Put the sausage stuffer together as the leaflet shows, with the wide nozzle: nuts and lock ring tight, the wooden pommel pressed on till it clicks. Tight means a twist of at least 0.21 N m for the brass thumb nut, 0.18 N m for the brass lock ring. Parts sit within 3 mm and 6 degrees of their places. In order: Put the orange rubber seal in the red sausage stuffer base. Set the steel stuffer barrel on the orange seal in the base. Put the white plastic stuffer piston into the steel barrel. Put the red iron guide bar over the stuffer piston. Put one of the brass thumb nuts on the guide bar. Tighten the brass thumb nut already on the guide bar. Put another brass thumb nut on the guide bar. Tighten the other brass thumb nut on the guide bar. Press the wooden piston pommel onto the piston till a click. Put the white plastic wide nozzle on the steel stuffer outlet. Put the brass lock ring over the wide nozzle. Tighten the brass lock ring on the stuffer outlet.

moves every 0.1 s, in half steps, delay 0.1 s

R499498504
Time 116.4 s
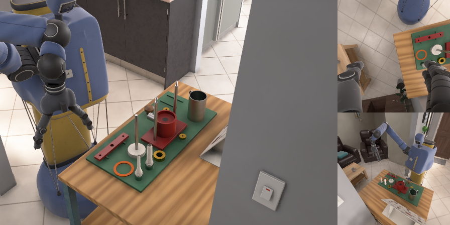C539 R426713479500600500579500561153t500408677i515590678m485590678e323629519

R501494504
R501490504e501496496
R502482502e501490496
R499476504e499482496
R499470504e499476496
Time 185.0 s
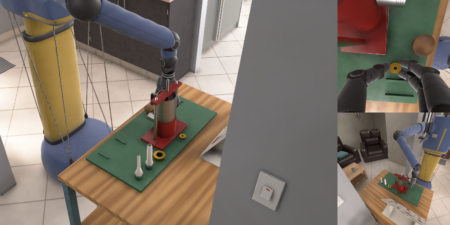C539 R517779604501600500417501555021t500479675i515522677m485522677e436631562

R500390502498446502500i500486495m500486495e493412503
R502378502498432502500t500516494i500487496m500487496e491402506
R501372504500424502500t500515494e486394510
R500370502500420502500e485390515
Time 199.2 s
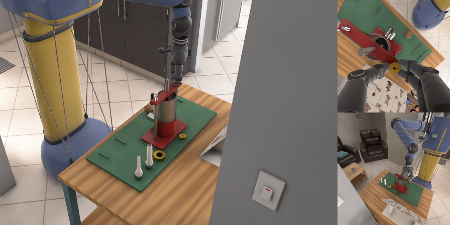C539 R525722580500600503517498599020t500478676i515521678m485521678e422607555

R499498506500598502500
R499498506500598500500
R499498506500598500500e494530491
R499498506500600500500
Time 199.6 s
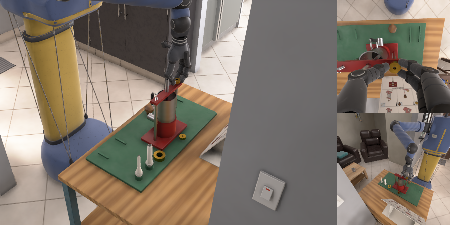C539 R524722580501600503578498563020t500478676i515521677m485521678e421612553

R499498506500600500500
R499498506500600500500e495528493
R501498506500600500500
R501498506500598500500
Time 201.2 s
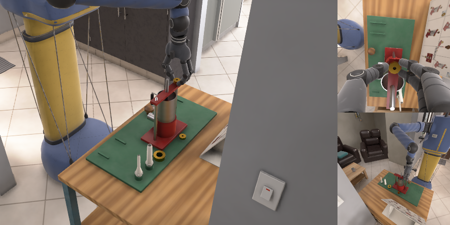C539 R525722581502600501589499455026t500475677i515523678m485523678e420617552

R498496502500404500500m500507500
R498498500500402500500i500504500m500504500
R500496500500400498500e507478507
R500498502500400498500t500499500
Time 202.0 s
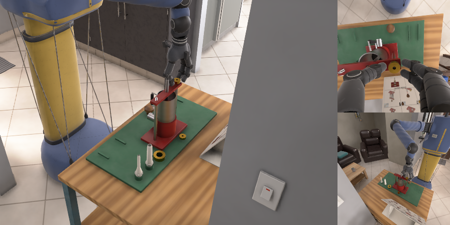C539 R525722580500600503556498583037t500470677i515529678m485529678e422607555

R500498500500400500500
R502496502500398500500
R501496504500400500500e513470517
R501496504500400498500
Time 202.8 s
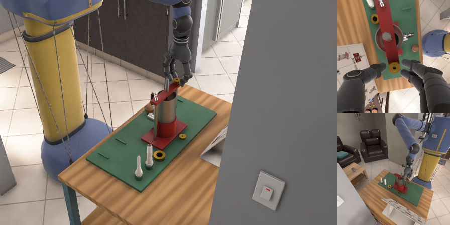C539 R526722580498600501421498562037t500470677i515529678m485529678e427593562

R501496506500394500500e514466523
R499496506500394500500
R499496504500392498500
R497498506500394498500e510466524
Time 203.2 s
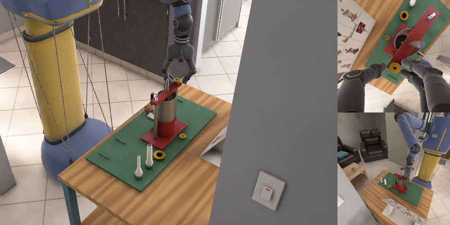C539 R526722581499600500401499488037t500470677i515529678m485529678e429585567

R497496504498394498500
R499496506498392500500
R497496507500392500500
R497496504500394500500
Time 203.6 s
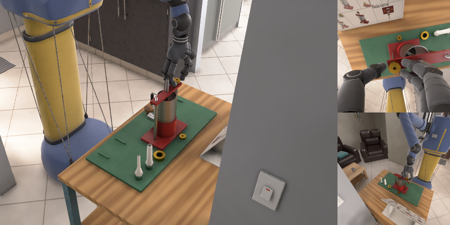C539 R525722581500600499439499421037t500469677i515529678m485529678e431576573

R498496502500394498500e513468529
R497496504500396498500
R495496503500398500500
R497498504500408500500e511488518
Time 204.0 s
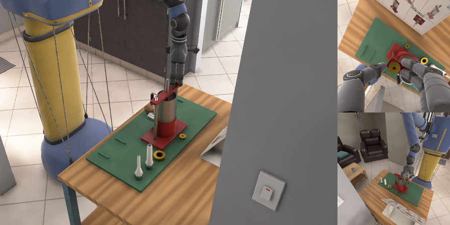C539 R525722581502600499502499400037t500469677i515529678m485529678e432570578

R499498504500446500500
hold
R500496502500498500500
hold
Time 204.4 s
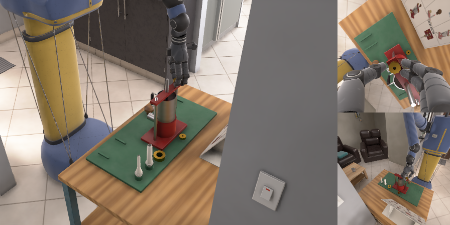C539 R525722581502600500535499406037t500470677i515529678m485529678e433567581

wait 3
R499496504
hold
R499496504
hold
hold
R499496504500502500500t500506500i500495500m500495500e498518487
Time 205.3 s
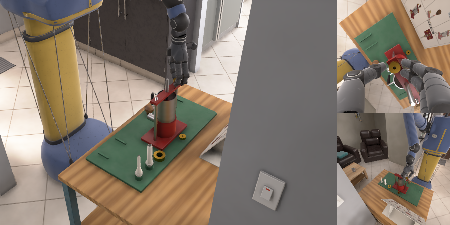C539 R525722581502600500535499406037t500470677i515529678m485529678e433567581

R499496504500506500500e496524481
R498498502500514500500t500506500m500495500
R500498502500528500500t500505500i500495500m500495500
R501498504500560500500t500501500i500499500m500499500
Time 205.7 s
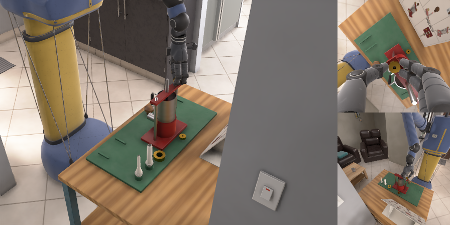C539 R525722581502600500527500404026t500476677i515524678m485524678e432569578

R501498504500590500500t500506498i500496499m500496499
R502498502500606500500t500511495i500493497m500493497
R502500502500608502500t500513495i500491497m500491497
R502498502500606502500t500514495i500490497m500491497
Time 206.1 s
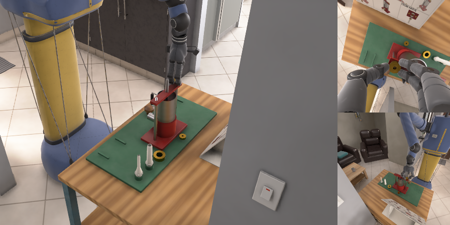C539 R525722581501600499453500411021t500478676i515522677m485521677e429578571

R500498502498606500500t500516494i500489497m500489497e502540480
R500498502498610500500t500517494i500488497
R500498502500608500500t500516494
R500498502500606500500t500514495i500489497m500490497
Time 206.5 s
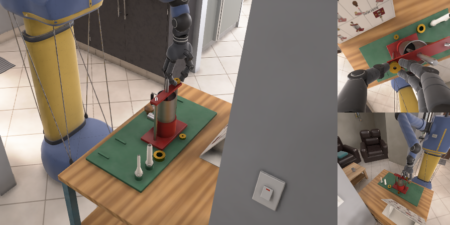C539 R526722581500600499408500462020t500479676i515521678m485521677e428583567

R498498502500604502500t500513495i500491497m500492497
R498498502500602502500t500512496e499542484
R498498502500604500500t500511496i500492497m500493498
R497498504500602500500i500493497e495540483
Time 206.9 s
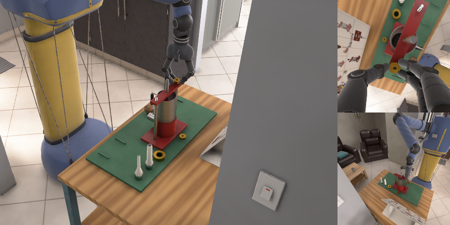C539 R526722580499600500411499545020t500478676i515521678m485520677e426594561

R497498504500604500500t500511496i500493498m500494498
R497498504500604500500
R497498504500602500500e496538487
R497500506500602500500
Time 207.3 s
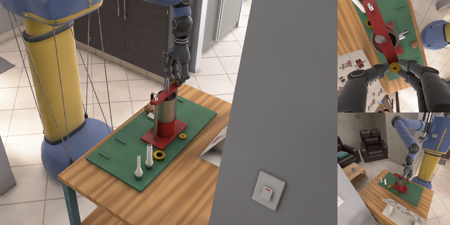C539 R525722580499600501458498591021t500478676i515521678m485521677e425600558

R497498506500604500500
R497498506502602500500e496534489
R497500506502600500500
R497500506500600502500
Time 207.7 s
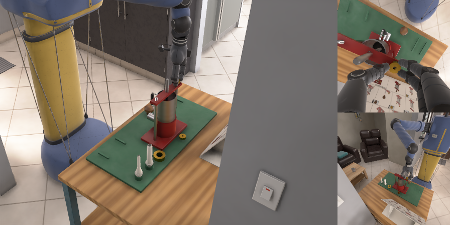C539 R525722580500600503540497592021t500478676i515521678m485521677e422608555

R499498506500600502500
R498500508500598500500e494532491
R498500508500598500500e497530493
R499498506500598500500e495528493
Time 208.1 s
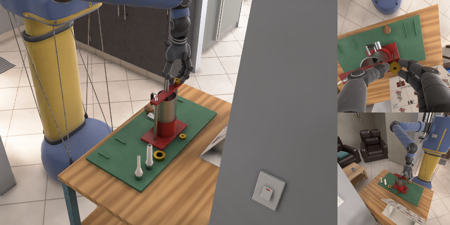C539 R524722580501600502591498542021t500478676i515521678m485521677e420614553

R501498506500598500500
R500500508500598500500
R501500506500600500500e502524498
R501498506500600500500
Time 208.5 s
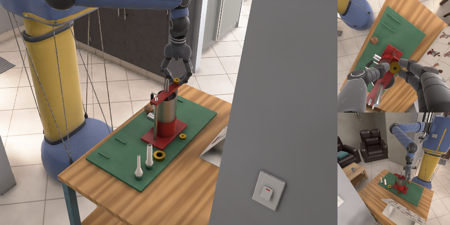C539 R524722581502600502596499472020t500478676i515521678m485521677e420619552

R501498506500594500500
R501498504500560500500
hold
hold
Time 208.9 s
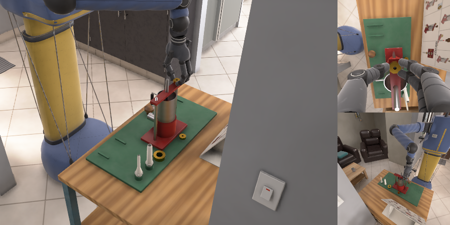C539 R524722581502600501574499433020t500478676i515521678m485521677e420622551

hold
Rt500505498i500496499m500496499e504492503
R499496504500494500500t500499500i500499500m500499500e505480505
R499496504500482500500t500499500i500502500m500502500e503474505
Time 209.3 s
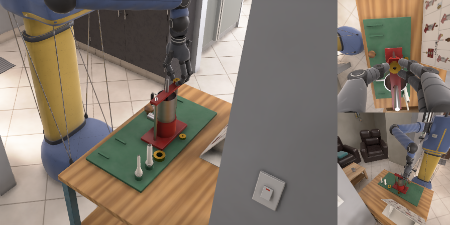C539 R524722581502600501575499434022t500477676i515521678m485521677e420620552

R499498504500464500500t500498500i500503500m500503500
R500498502500438500500t500497500i500504500m500504500
R498498502500416500500t500494500i500505500m500506500
R498496502500404500500i500504500m500507500
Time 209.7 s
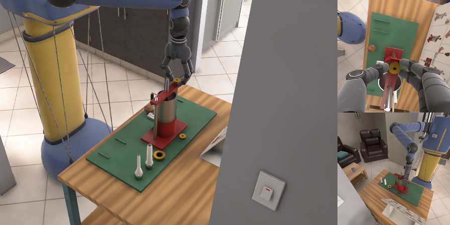C539 R524722581502600502595499470030t500474676i515526678m485526678e420616552

R500496502500400500500t500496500i500503500m500503500
R500496500500402500500
R500496502500402498500e507480507
R500496502500402498500
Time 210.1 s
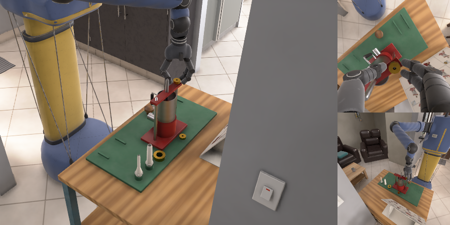C539 R524722580501600503591498541037t500470676i515528678m485529678e421612553

R500496502498400500500
R502498500498402500500e515474515
R504496503500402500500
R502496500500400500500
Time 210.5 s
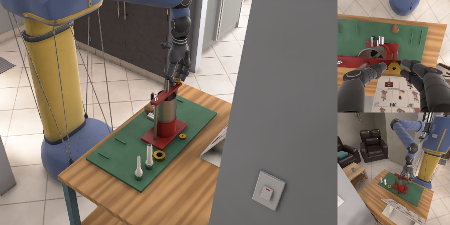C539 R525722580500600502541498591037t500470676i515529678m485529678e423605556

R502498502500398500500e511474514
R500498502500398500500
R499496504500398500500e515468519
R501496504500398498500
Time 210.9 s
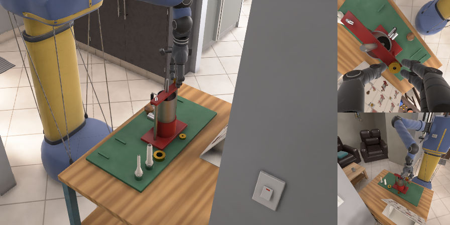C539 R525722580498600502468498595037t500470676i515529678m485529678e425599559

R501496506500396498500
R501496506500396500500e514468521
R501496504498396500500
R501496504498394500500
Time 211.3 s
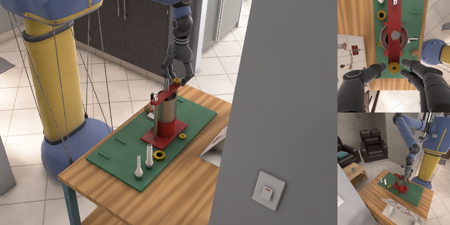C539 R525722580498600501416498553037t500470676i515529678m485529678e427593562

R499498506500394500500e512468523
R499496506500392498500
R499496506500394498500
R497496504500394500500e513466527
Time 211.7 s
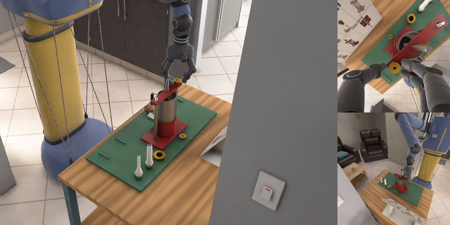C539 R526722581500600499405499469037t500470676i515529678m485529678e429583568

R497498504500392500500
R499496506500394500500
R497496506500394498500
R497496504500394498500e512466531
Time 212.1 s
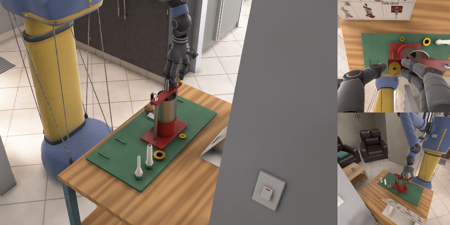C539 R525722581501600499455499411037t500470676i515529678m485529678e431574574

R495496503500394500500
R495496503500400500500
R497496504500412498500e506492511
R498496502500448498500
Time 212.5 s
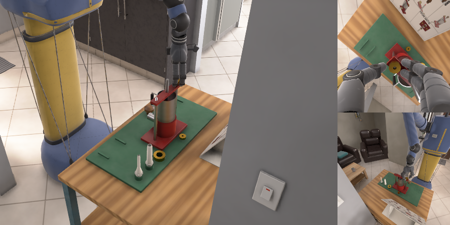C539 R525722581502600500527499404037t500470676i515529678m485529678e433567580

R500498502500480500500
hold
hold
R499496504500504500500t500505500i500495500m500496500e498516487
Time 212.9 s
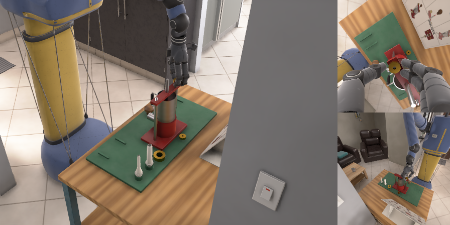C539 R525723581502600500535500406037t500470676i515529678m485529678e433567581

R499496504500506500500e496522481
R499496504500514500500i500495500m500496500e497522481
R500498502498530500500t500505500i500495500m500496500
R501498504498562500500i500496500m500496500
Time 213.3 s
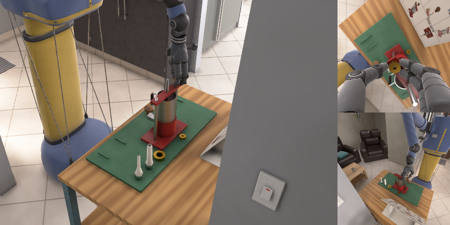C539 R525722581502600500527500404027t500475676i515524678m485525678e432569578

R501498504500590500500m500496500
R501498504500604500500t500505498i500496498m500497499
R502498502500608500500t500512495i500490496m500492497
R502498502500608502500t500516493i500487495m500489496e502546478
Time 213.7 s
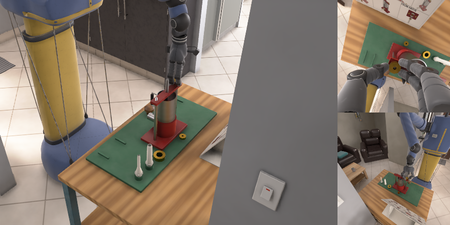C539 R525722581501600499454500411021t500478676i515521678m485522677e429578571

R500496502500608502500t500514495i500488496m500490497
R502496502500606500500t500515494i500488496m500490497
R500496502498608500500e500544480
R500496502500608502500
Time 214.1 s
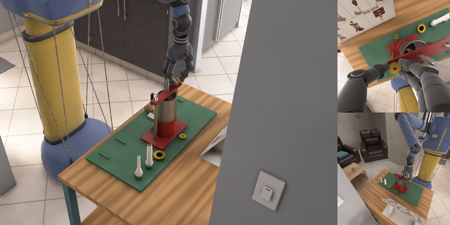C539 R526723581500600499404499470020t500478676i515520677m485520677e428586566

R500496502500606502500t500514495m500491497
R499496504500604500500e499542484
R497496504498602500500i500489497
R497496504500602500500
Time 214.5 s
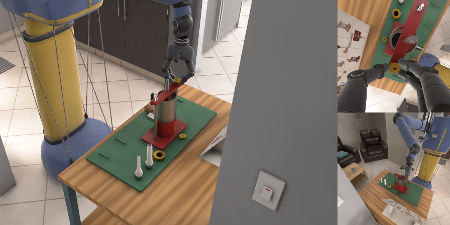C539 R526723580498600500411499546020t500478676i515520677m485520677e427594562

R499496504500602500500t500513495i500490497m500492497
R497496504500604502500e498538487
R497496504500604502500t500512496i500491497m500493498
R499496506500602500500
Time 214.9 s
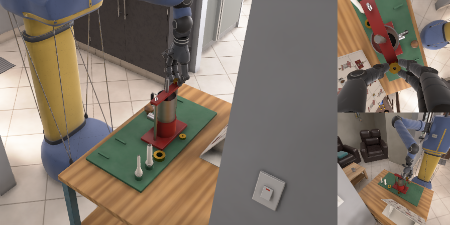C539 R525723580498600502468498595020t500478676i515520678m485520677e425602558

R499496506500602500500t500511496i500492497m500494498e494538487
R497498504500600500500
R499496506500600500500
R499496506500600500500t500511496e496532491
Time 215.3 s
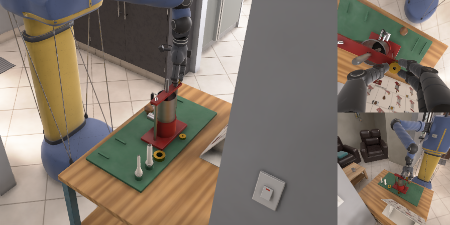C539 R525723580499600503531498595020t500478676i515520678m485520677e423607555

R499496506500600500500m500495498
R499496506500598500500
R499498506500598500500e497528493
R499496506500600500500m500494498
